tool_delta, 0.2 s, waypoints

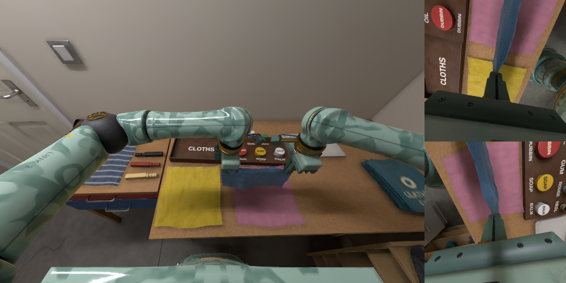R 264 430 251, 0 100 1, 0 -1 100, 2. L 51 430 252, 0 100 1, -1 1 -100, 2. Base. Head 0 49. Camera 593, 0 75 66, 100 0 0

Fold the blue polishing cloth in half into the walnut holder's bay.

R498500501500500500501 L501500500500500500501 B501521500
